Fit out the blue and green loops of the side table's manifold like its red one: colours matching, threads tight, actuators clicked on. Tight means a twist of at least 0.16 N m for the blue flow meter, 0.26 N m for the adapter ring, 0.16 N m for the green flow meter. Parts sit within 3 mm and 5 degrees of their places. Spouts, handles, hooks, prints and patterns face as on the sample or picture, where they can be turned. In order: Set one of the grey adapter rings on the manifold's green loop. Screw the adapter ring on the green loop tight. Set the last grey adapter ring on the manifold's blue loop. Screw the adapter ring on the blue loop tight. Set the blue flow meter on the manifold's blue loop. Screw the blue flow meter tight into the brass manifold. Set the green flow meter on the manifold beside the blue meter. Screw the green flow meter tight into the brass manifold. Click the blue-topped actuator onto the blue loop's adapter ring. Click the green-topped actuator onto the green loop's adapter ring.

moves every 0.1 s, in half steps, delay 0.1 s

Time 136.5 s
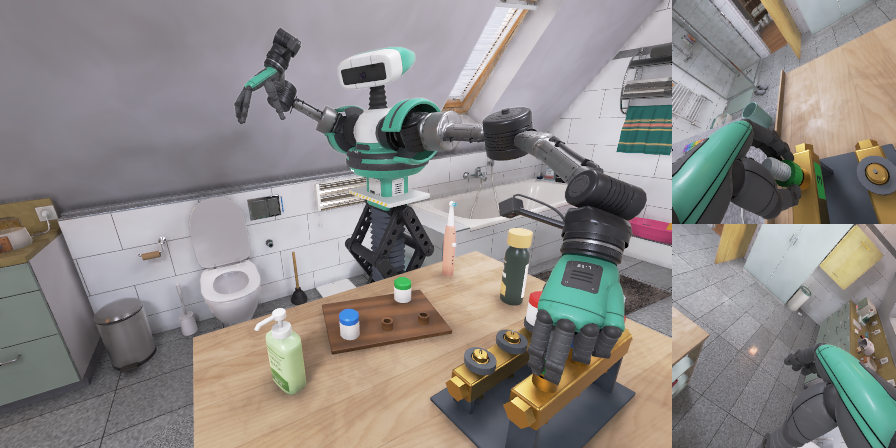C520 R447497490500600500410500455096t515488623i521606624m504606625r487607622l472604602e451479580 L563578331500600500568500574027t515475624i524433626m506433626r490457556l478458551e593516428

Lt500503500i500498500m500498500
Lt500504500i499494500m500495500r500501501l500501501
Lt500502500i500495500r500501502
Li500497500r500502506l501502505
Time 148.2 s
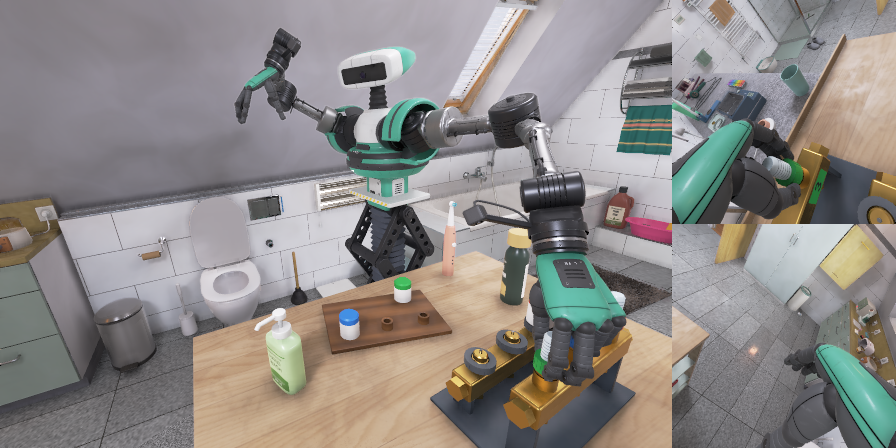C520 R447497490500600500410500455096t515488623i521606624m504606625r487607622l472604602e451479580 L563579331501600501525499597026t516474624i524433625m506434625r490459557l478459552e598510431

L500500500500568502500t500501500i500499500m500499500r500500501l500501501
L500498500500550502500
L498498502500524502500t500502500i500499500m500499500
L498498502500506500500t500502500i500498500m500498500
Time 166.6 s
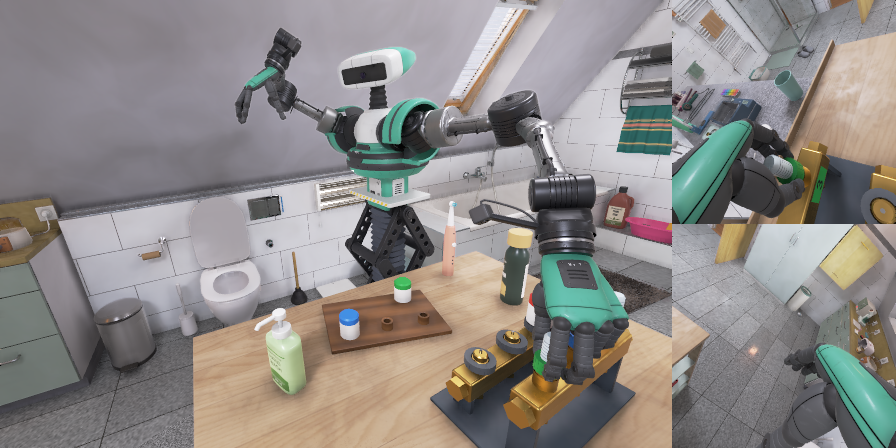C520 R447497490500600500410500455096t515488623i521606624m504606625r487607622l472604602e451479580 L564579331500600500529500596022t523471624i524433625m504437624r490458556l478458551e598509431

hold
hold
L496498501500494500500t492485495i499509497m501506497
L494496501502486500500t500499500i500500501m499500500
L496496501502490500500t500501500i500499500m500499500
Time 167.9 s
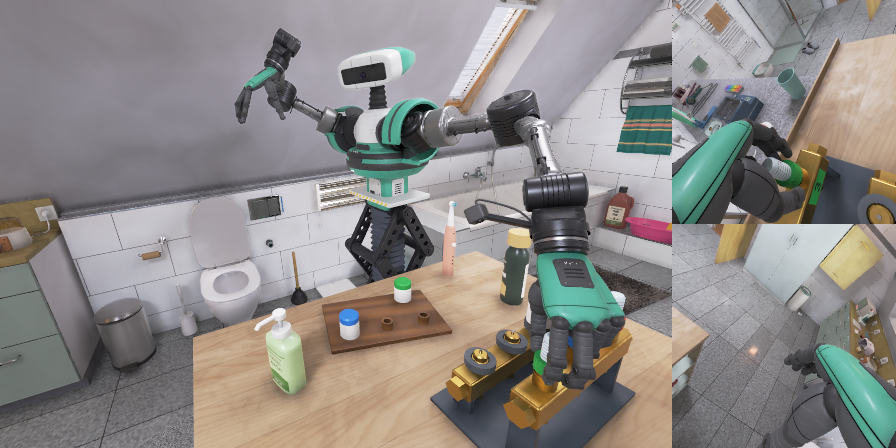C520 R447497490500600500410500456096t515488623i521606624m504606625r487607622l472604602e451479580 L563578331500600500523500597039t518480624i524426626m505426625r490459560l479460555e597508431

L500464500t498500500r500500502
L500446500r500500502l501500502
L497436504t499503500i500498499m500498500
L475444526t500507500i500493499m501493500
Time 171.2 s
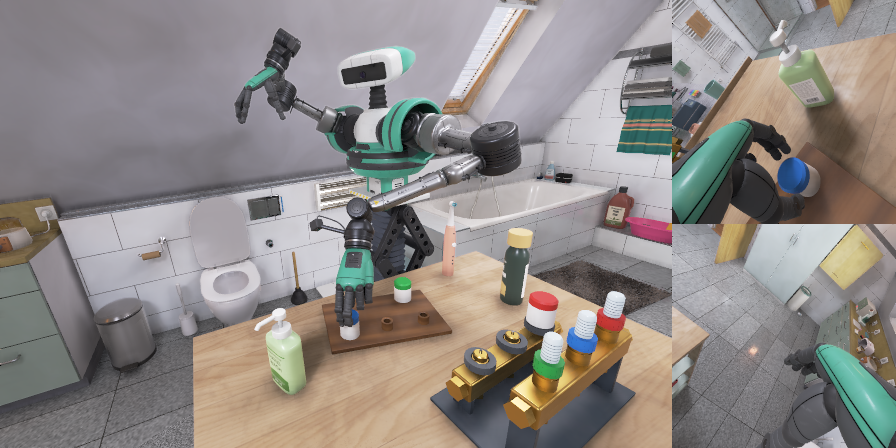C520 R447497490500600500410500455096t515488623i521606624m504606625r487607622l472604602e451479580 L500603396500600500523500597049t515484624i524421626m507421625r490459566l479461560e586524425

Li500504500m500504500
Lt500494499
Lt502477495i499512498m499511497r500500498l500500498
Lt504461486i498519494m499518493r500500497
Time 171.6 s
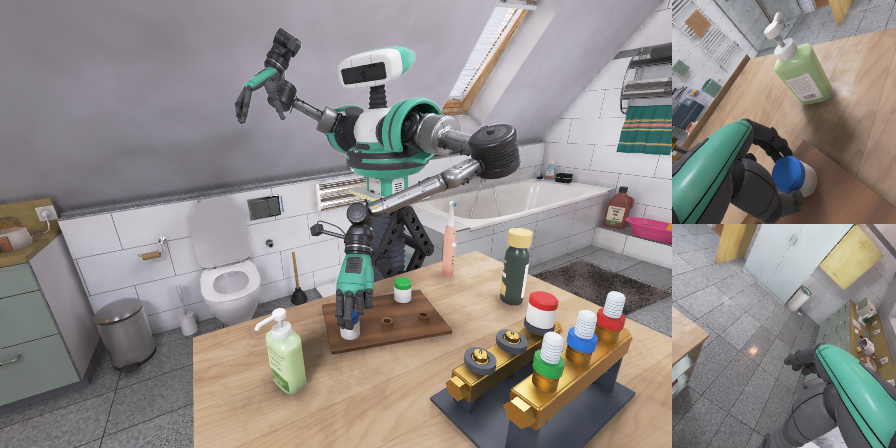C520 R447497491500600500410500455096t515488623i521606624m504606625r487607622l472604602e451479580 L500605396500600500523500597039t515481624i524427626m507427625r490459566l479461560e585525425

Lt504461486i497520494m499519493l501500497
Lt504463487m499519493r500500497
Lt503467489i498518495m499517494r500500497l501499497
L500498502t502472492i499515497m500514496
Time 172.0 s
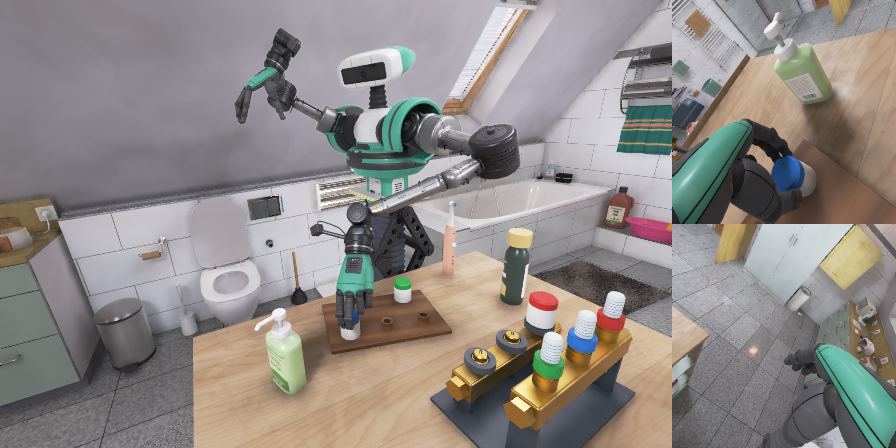C520 R447497490500600500410500455096t515488623i521606624m504606625r487607622l472604602e451479580 L500605396500600500523500597036t515479624i523429625m506428625r490459562l479461556e585525425

L500484500t501480495i499511498m500510497r500500497l500500498
L500466500t501485497i499508498m500508498l500500498
L500440500t501489498i499507498m500506498r500499497l500500498
L502420500t501490499i499506499m500506499l500499498
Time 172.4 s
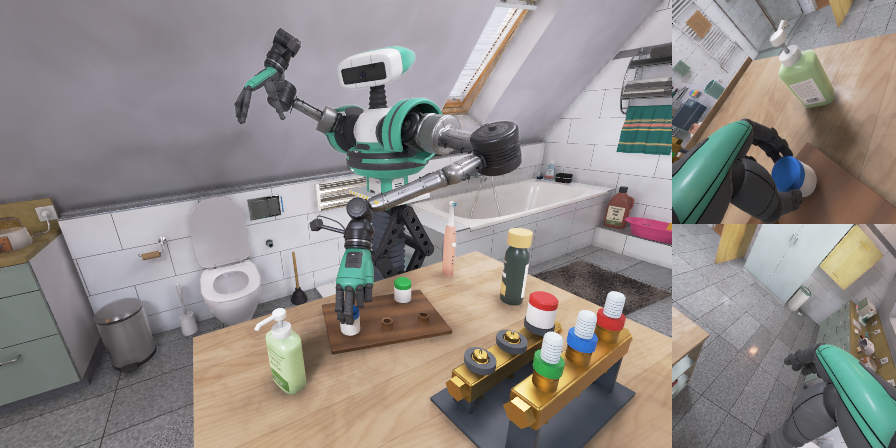C520 R447497490500600500410500455096t515488623i521606624m504606625r487607622l472604602e451479580 L500600396500600500523500597037t515480624i524428625m506428625r490460559l479460554e586523425

L513406494t501488498i499507499r500499498
L527406486t502482497i499509499m500508498r500499498l500499499
L553424474t502481496i499509498m500509497l500499499
L578444460m500508497r500499499e554406542
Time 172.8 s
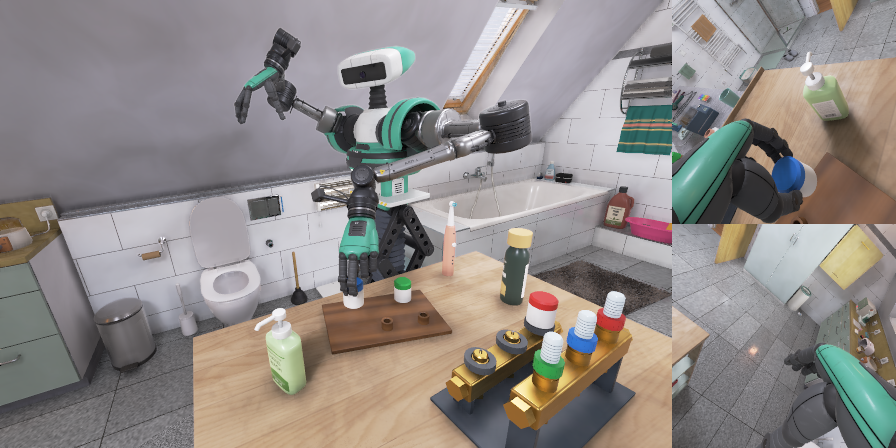C520 R447497490500600500410500455096t515488623i521606624m504606625r487607622l472604602e451479580 L504581394500600499523501597037t515481624i524429626m506428625r490458557l478459552e591512427

L597470451t501484496i499508498e551414549
L604488449t501485497m500507498
L606496447
L606498447t502482496i499509498m500508498
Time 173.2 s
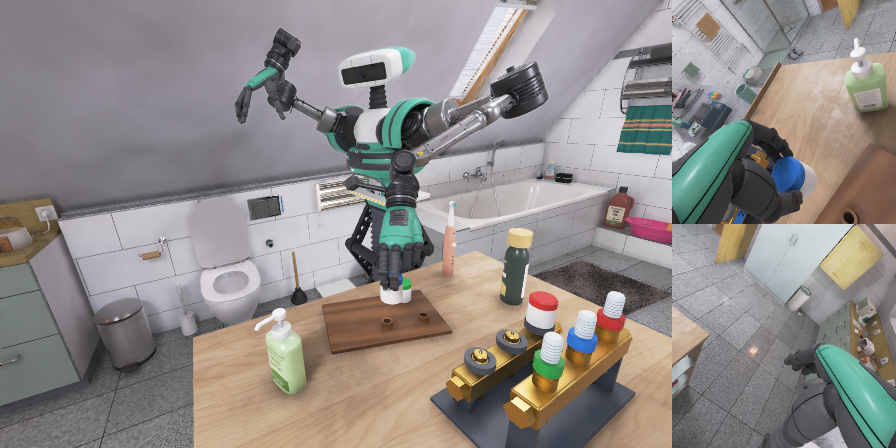C520 R447497490500600500410500455096t515488623i521606624m504606625r487607622l472604602e451479580 L525576384500600500523500597037t515481624i524429625m506428625r490458556l478459551e601494437

L606498447t502481496
L607500445
L607500445
L604500447
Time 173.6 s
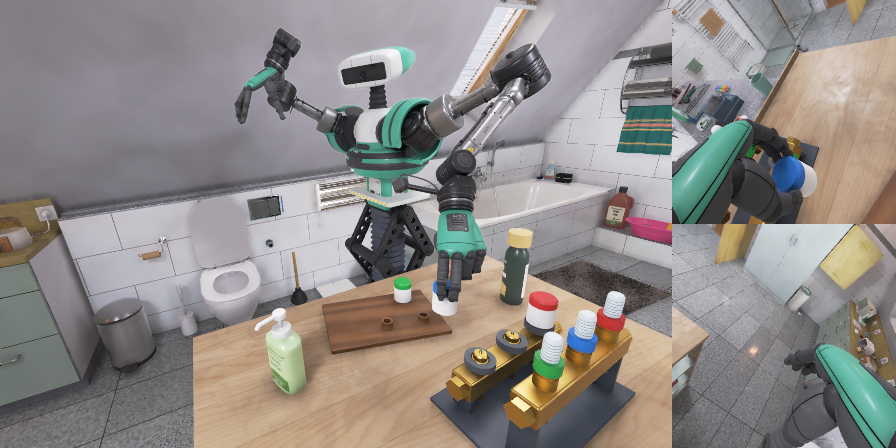C520 R447497490500600500410500455096t515488623i521606624m504606625r487607622l472604602e451479580 L547576372500600500523500597037t515480624i524429625m507428625r490458556l478459551e606485445

L595502451
L584506457
L560510471
L536514482
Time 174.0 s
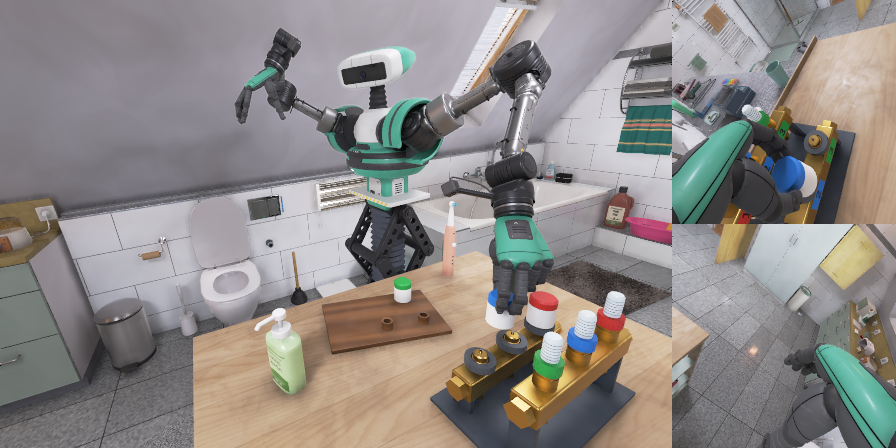C520 R447497490500600500410500455096t515488623i521606624m504606625r487607622l472604602e451479580 L567577363500600500523500597037t515480624i524429625m507428625r490458556l478459551e608483448

L515510492
L506504499
L502498500498500500500
hold
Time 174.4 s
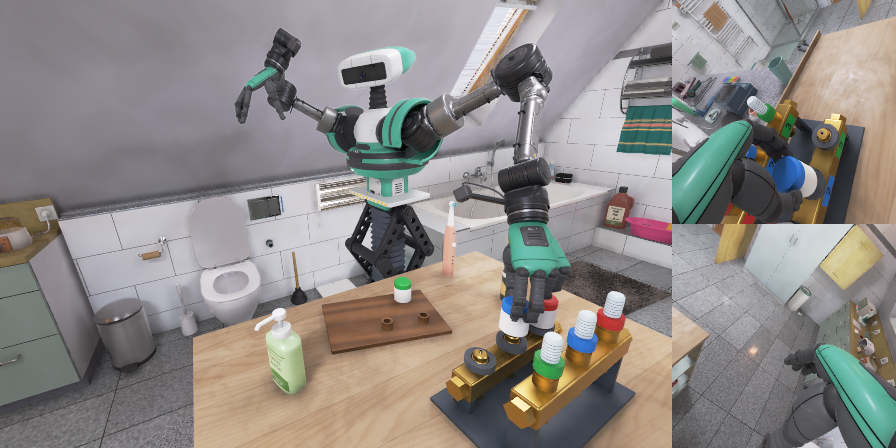C520 R447497490500600500410500455096t515488623i521606624m504606625r487607622l472604602e451479580 L570579361500600500523500597037t515480624i524429625m507428625r490458556l478459551e608485448

hold
L498508500t502482496
L498516500t503471492i498514496m499514495
L500520502t505457483i497522493m499521491
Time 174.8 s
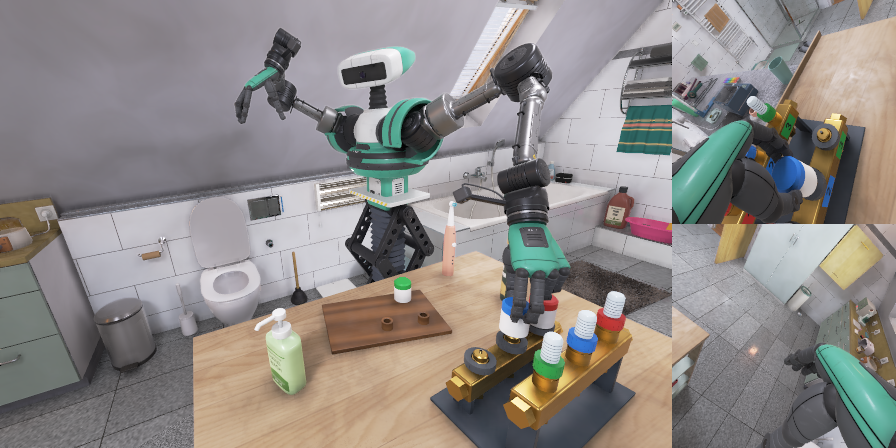C520 R447497491500600500410500455096t515488623i521606624m504606625r487607622l472604602e451479580 L570580361500600500523500597037t515480624i524429625m507428625r490458556l478459551e608485447

L500520502t506455481i497523493m499522491
L500518502t506454481i497524493m499523491
L500516500i497524492
L500514500
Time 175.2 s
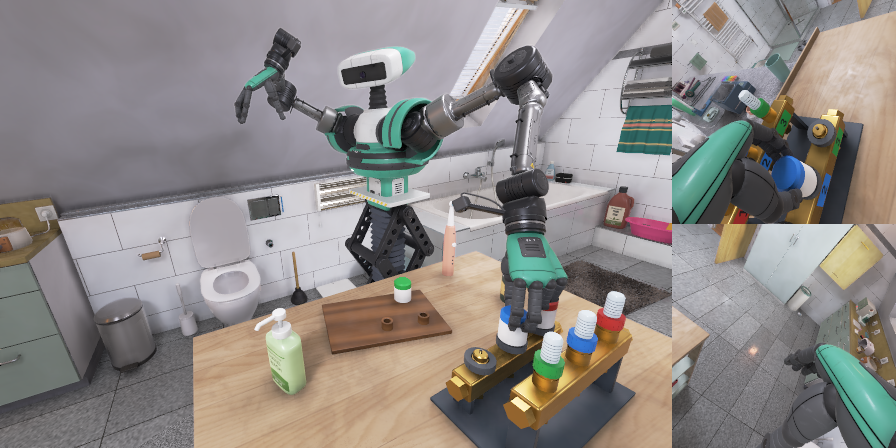C520 R447497490500600500410500455096t515488623i521606624m504606625r487607622l472604602e451479580 L570584361500600499523501597036t515479624i525430625m506429625r490458556l478459551e607486446

L500520500i496524492
L500526500
L500530500
L500532500
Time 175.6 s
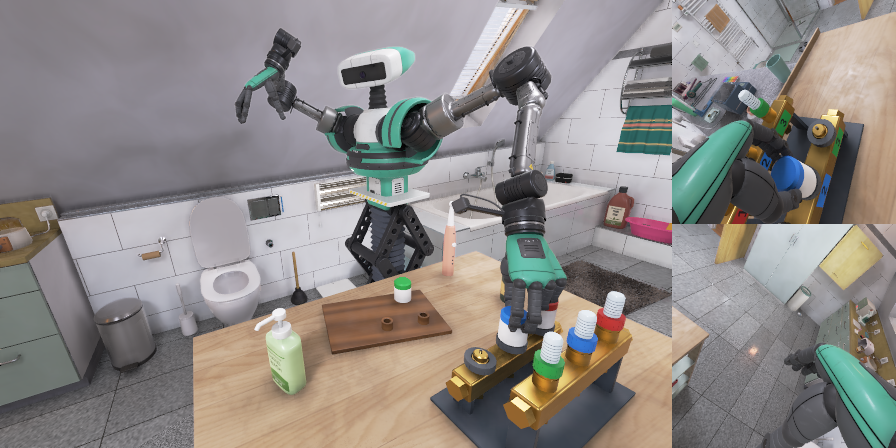C520 R447497492500600499410500455096t515488623i521606624m504606625r487607622l472604602e451479580 L570585361500600498523502597035t515479624i524430625m506429625r490458556l478459551e607487445

hold
hold
L502522500
L502512500
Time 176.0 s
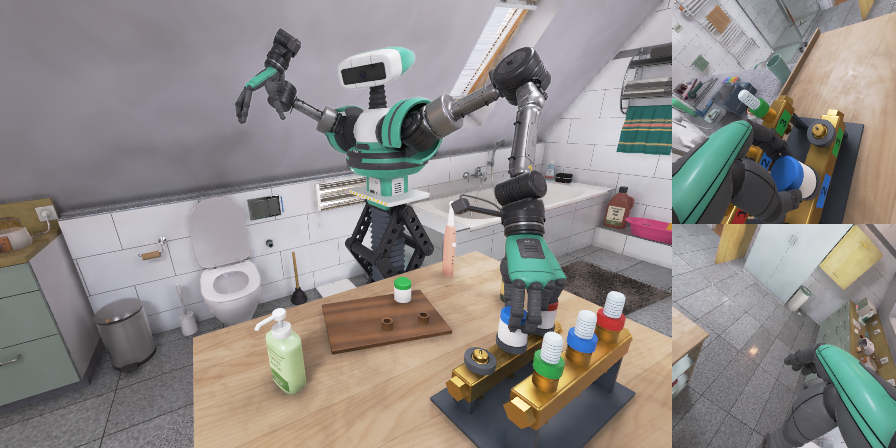C520 R447497492500600499410500455096t515488623i521606624m504606625r487607622l472604602e451479580 L570585361500600498523502597035t515479624i523430625m506429625r490458556l478459551e607487445

L502506500
L500502500
L500498500
L502496500
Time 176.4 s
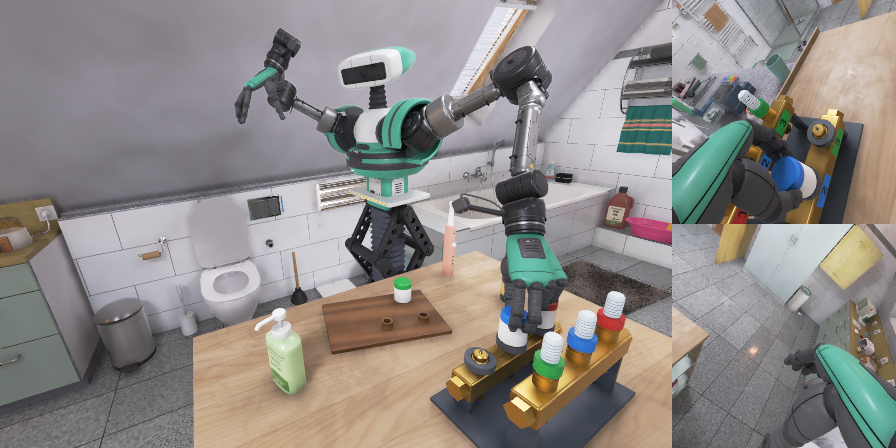C520 R447497490500600500410500455096t515488623i521606624m504606625r487607622l472604602e451479580 L570584361500600499523501597035t515480624i523430625m506429625r490458556l478459551e607486445

hold
hold
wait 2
L500498502t502475493i499512497m500512496
L500500502t499500500i500501500m500501500
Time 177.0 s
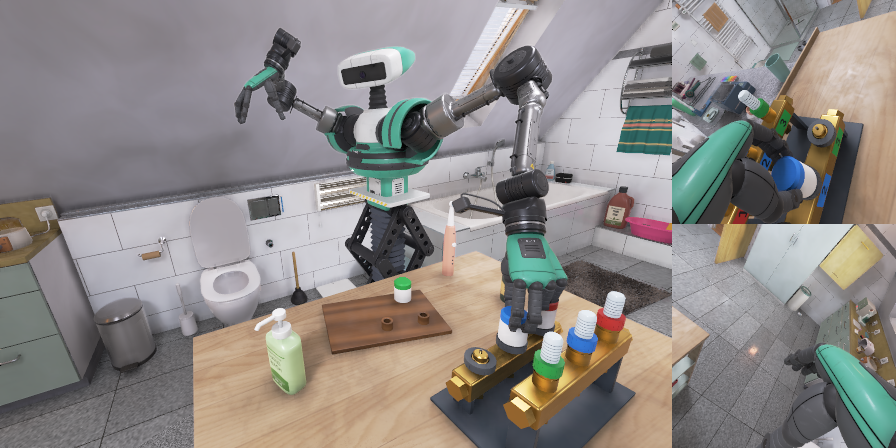C520 R447497490500600500410500455096t515488623i521606624m504606625r487607622l472604602e451479580 L570584361500600500524500597036t515480624i524430625m506429625r490458556l478459551e607486445

Lt500501500i500499500m500499500
Lt500501500i499498500m500499500
Lt500501500i500498500m500498500
Lt500502500i500498500m500498500
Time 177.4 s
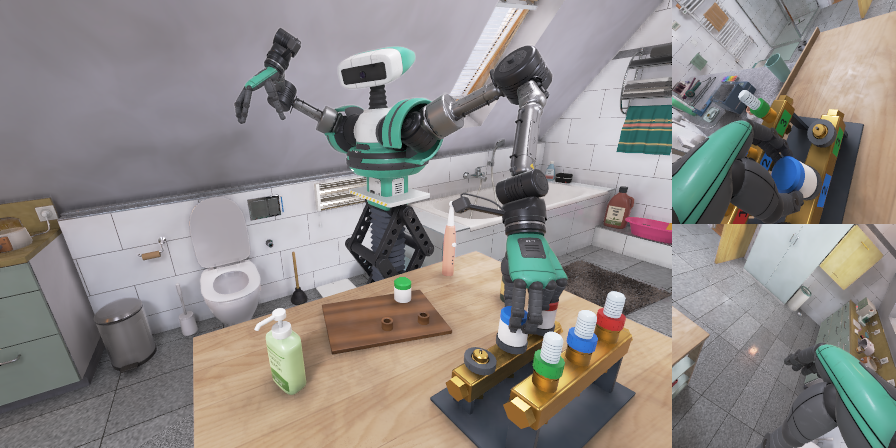C520 R447497490500600500410500455096t515488623i521606624m504606625r487607622l472604602e451479580 L570584361500600500523500597041t515482625i524427625m506427625r490458556l478459551e607486445

Lt500507500i500492500m500492500r500500503l500501501
Lt500505500m500492500r500501504l501502505
L500500500t500502500i500496500m500495500r500503504l500501504
Lm500500499r500501505l500501503
Lm500502500r500501505l500500502
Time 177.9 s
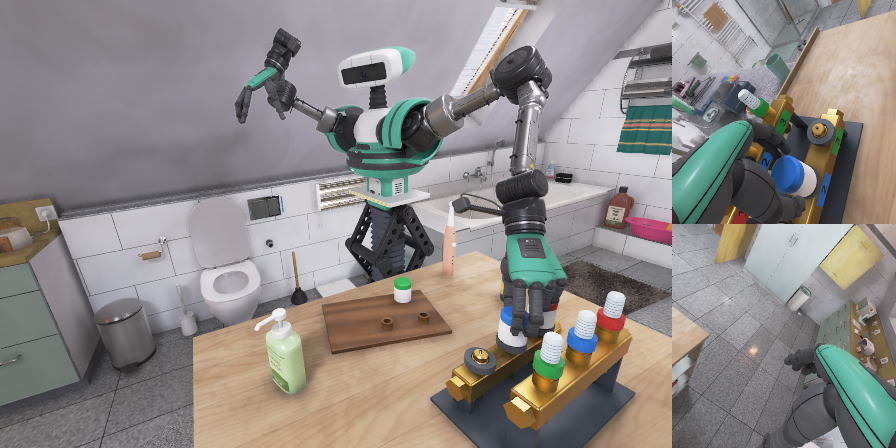C520 R447497490500600500410500455096t515488623i521606624m504606625r487607622l472604602e451479580 L570584361500600500523500597054t515488625i524420626m506419626r490459560l478460555e607486445

Lt500499500
Ll501500502
Lr500500502
L502492502l500500502
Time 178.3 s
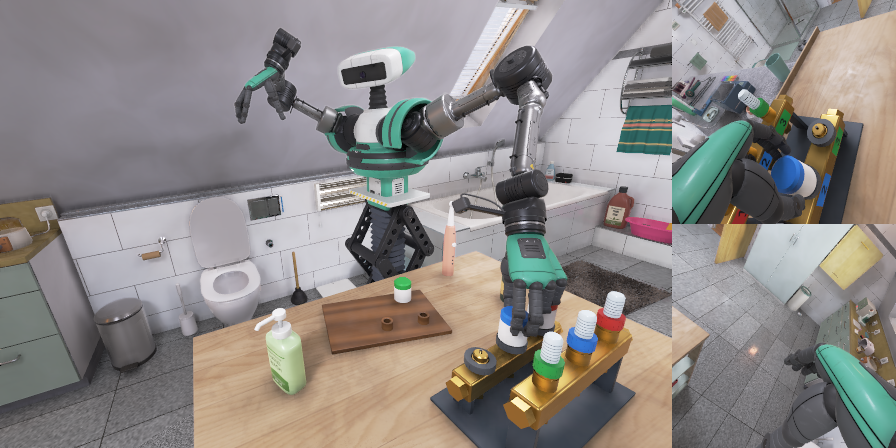C520 R447497490500600500410500455096t515488623i521606624m504606625r487607622l472604602e451479580 L570584361500600500523500597051t515486625i524420626m506421625r490460565l479461557e607486445

L502474502l500500502
L494464513500512500500t500501500i500498500m500498500
L480466537500532500500
L464478567500544500500
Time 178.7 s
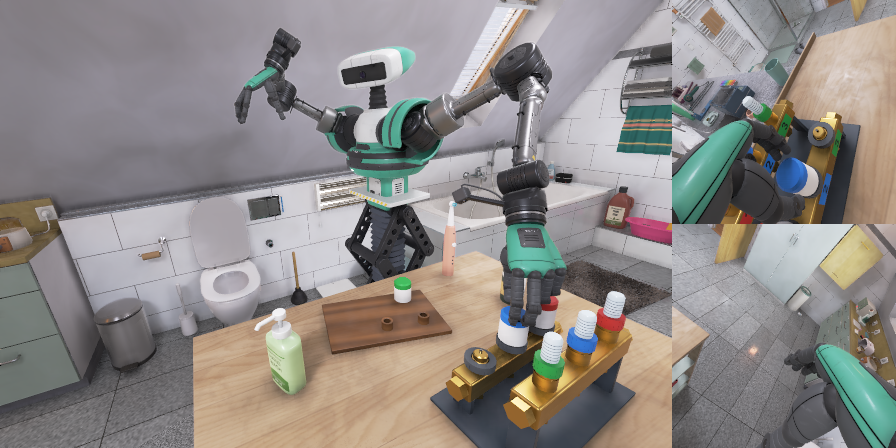C520 R447497490500600500410500455096t515488623i521606624m504606625r487607622l472604602e451479580 L569580363500600500529500596052t515487625i524420626m506420625r490460566l479461559e608484448

L454488594500544500500
L445494608500544500500
L442498614500548500500
L440500616500550500500
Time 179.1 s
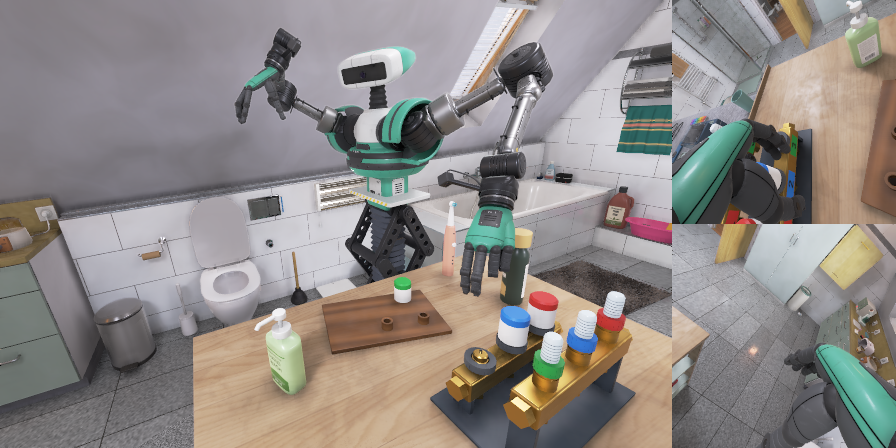C520 R447497490500600500410500455096t515488623i521606624m504606625r487607622l472604602e451479580 L559577383500600499559500581054t515487625i524419626m506419625r490460566l479461559e615483457

L442500616502552500500
L442502616502554500500
L442504616502554500500
L445516608502556500500
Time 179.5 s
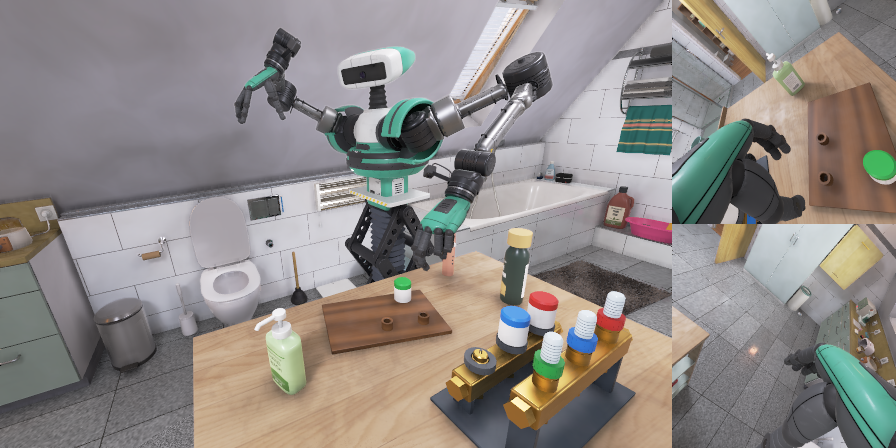C520 R447497490500600500410500455096t515488623i521606624m504606625r487607622l472604602e451479580 L546577407500600499585500553054t515487625i524419626m506419625r490460566l479461559e622487465

L449540597502562500500
L459564574500562500500
L476582545500556500500
L488580520500542500500
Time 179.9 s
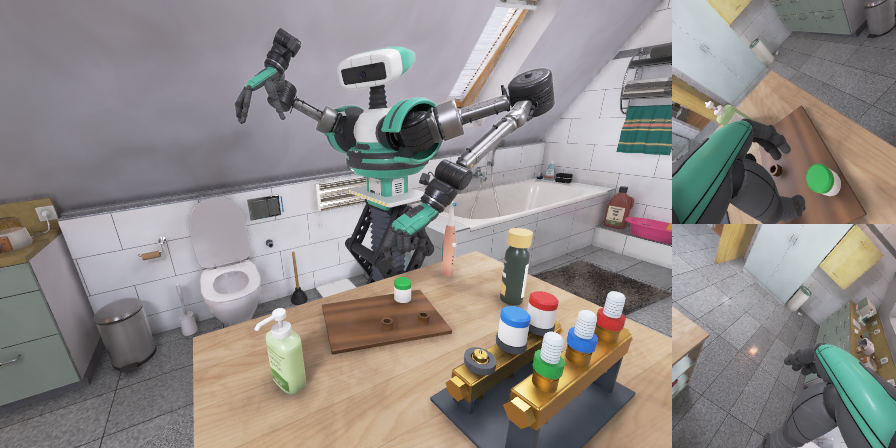C520 R447497491500600499410500455096t515488623i521606624m504606625r487607622l472604602e451479580 L537587425500600499599500513054t515487625i524419626m506419625r490460566l479461559e625496463

L497562506500528500500
L500536502500516500500
hold
hold
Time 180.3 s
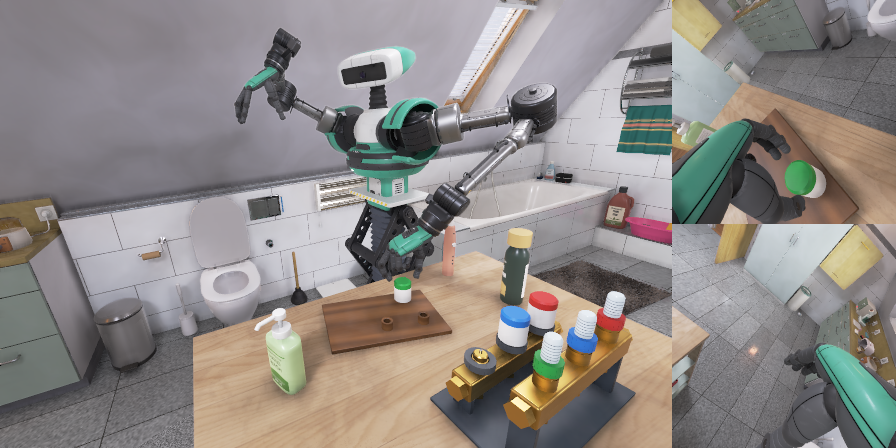C520 R447497490500600500410500455096t515488623i521606624m504606625r487607622l472604602e451479580 L536599427500600500600500494054t515487625i524419626m506419625r490460566l479461559e623505455

hold
hold
L500500498
L500502498
L502512500
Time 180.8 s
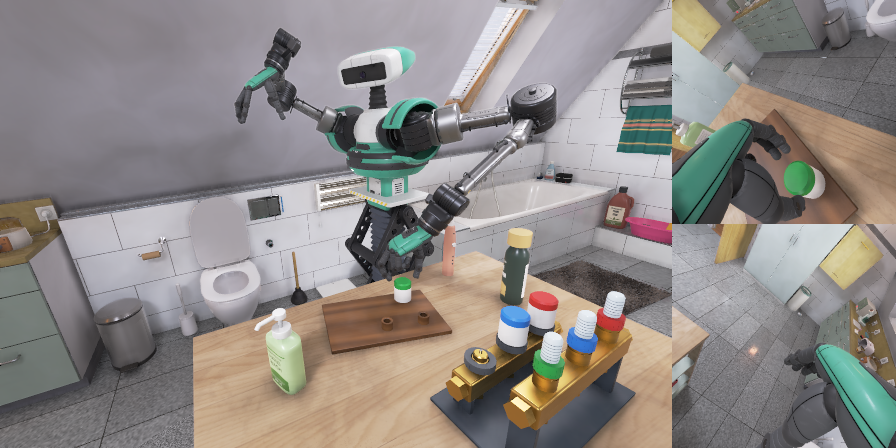C520 R447497490500600500410500455096t515488623i521606624m504606625r487607622l472604602e451479580 L536599427500600500600500494054t515487625i524419626m506419625r490460566l479461559e622505455

L504524503t500497500i500503500m500503500
L504530503t500495500i500508500m500509500
L502528500t500495500i500510500m500507500
L500518500t500495500i500505500m500505500
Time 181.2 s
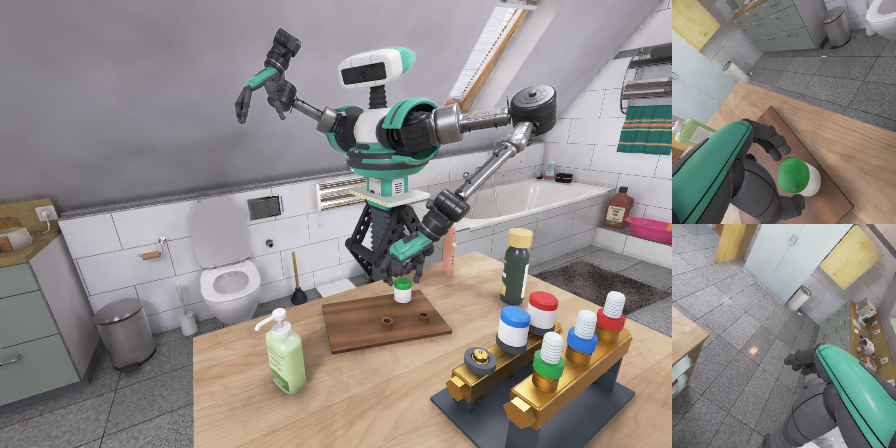C520 R447497491500600500410500455096t515488623i521606624m504606625r487607622l472604602e451479580 L537603427500600500600500494048t515485625i524422626m506422625r490460566l479461559e622506453

Lt500496500i500504500m500504500
Lt500499500i500502500m500501500
Lt501484497i499510498m500507498r500500498l500500499
Lt503469491i498517496m500514495r500500497l500500497
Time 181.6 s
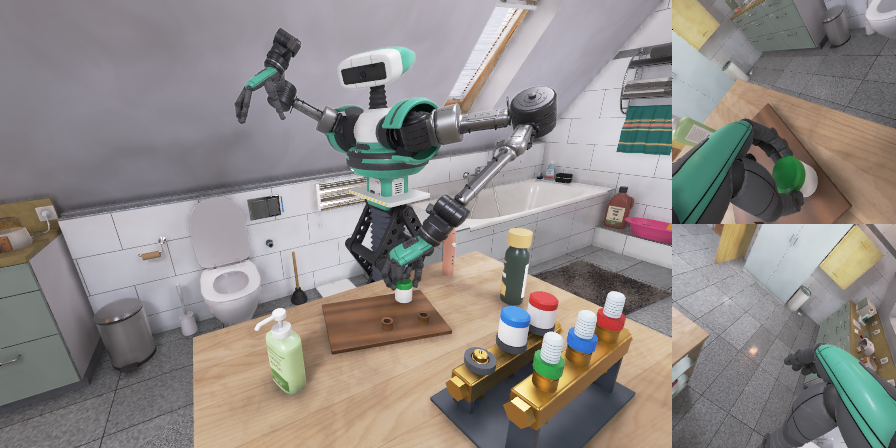C520 R447497490500600500410500455096t515488623i521606624m504606625r487607622l472604602e451479580 L537605427500600500600500494040t515482625i524427626m506427626r490460566l479461559e621507452

Lt503465489i498518495m500516494l501500497
Lt503471491i498516496m500513495r500500497
Lt502474492r500500497l501499498
L500496500t501480495i498513497m499510497l500500498
L500480500t501484497i498511498m500508498r500500497l500500498
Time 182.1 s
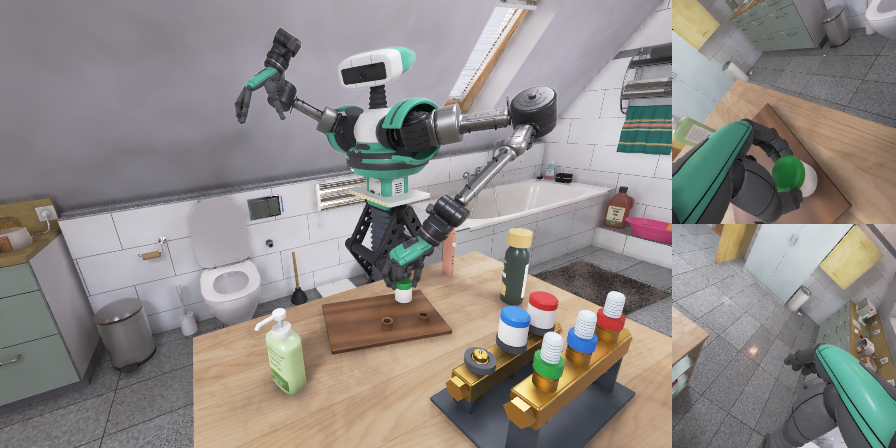C520 R447497490500600500410500455096t515488623i521606624m504606625r487607622l472604602e451479580 L537605427500600500600500494036t515479624i524429626m506429625r490460562l479460556e621507452

L500458500t501486497i498509498m500507498r500500497l500500498
L500430500t501488498i499508499m500506499l500499498
L503408496500498500500t501489498m500505499r500499497l500499498
L506400477l500499498
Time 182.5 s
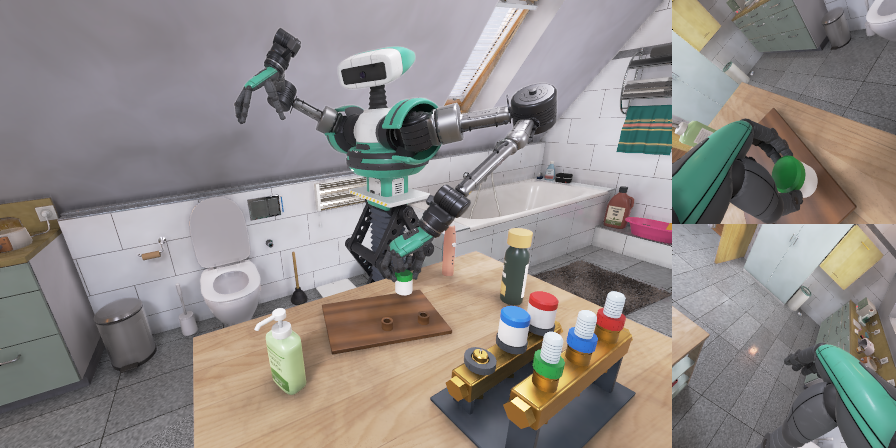C520 R447497490500600500410500455096t515488623i521606624m504606625r487607622l472604602e451479580 L537597427500600500600500494037t515481624i524429626m506429625r491460559l479460553e623505456

L511406449500496500500
L517434414i499507498r499499499l500499499
L521464386502496500500
L522486372502496500500
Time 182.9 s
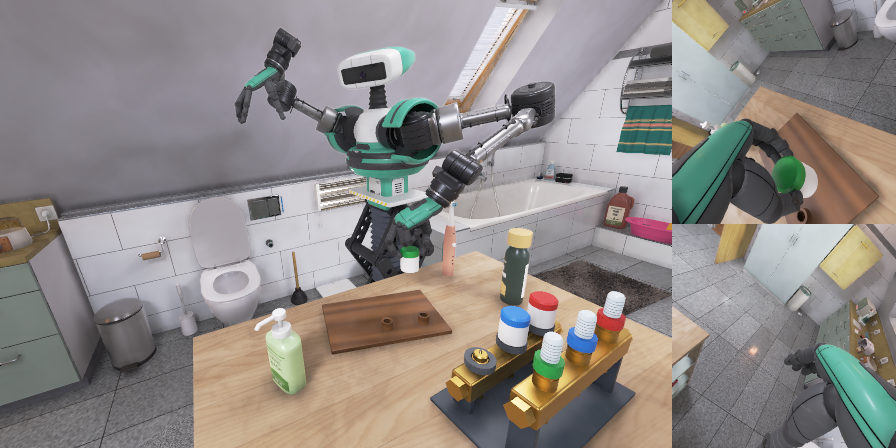C520 R447497491500600499410500455096t515488623i521606624m504606625r487607622l472604602e451479580 L539578417500600499600500497037t515481624i524429626m506429625r490459557l478459551e626504461

L522494370t501487498i499508498r500498499
L524498370498496500500t501485497i498509498m500507498
L526500372t501484497
L526500372498496500500
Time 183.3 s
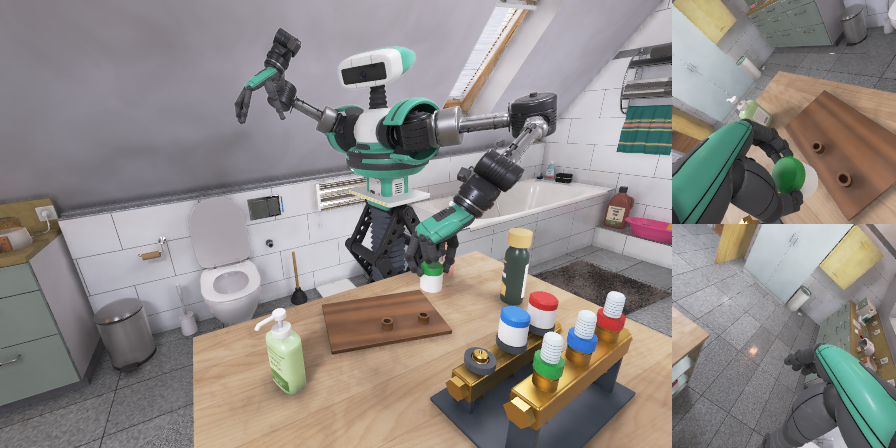C520 R447497490500600500410500455096t515488623i521606624m504606625r487607622l472604602e451479580 L544577389500600501600500499037t515481624i524429625m506429625r490457556l478458551e619510449

L524500372t502484497
L522504380498498498500
L520510394498498498500
L515514423498496498500
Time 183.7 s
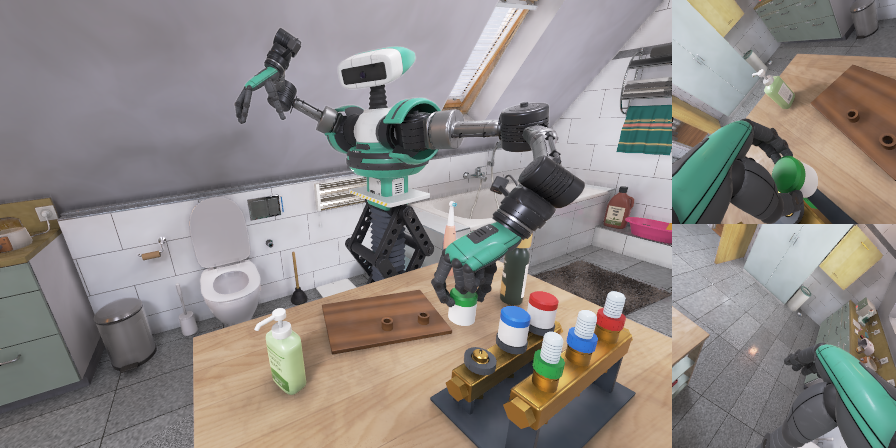C520 R447497490500600499410500455096t515488623i521606624m504606625r487607622l472604602e451479580 L549577363499600501600501501037t516481624i524429625m506429625r490457556l478458551e605515435

L510516455
L505512481
L503504494
hold
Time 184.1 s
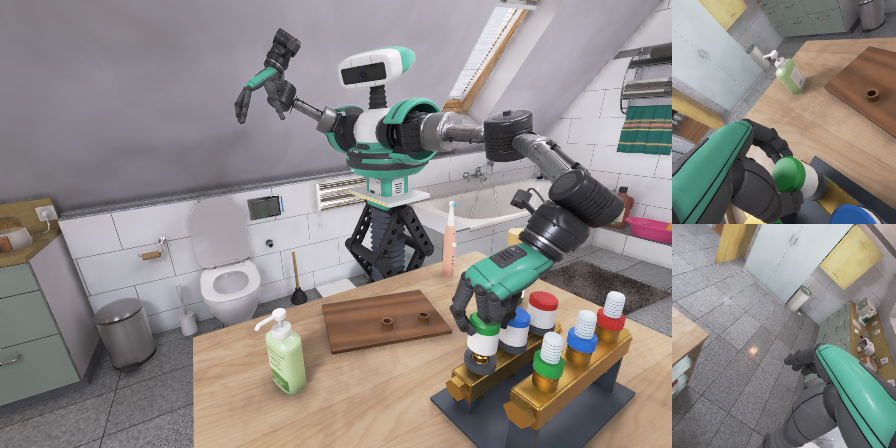C520 R447497490500600500410500455096t515488623i521606624m504606625r487607622l472604602e451479580 L551579352500600501600500502037t516481624i524429625m506429625r490457556l478458551e593517428

hold
hold
hold
L498508500t501472493i498515497m500512496r500500501l500500501
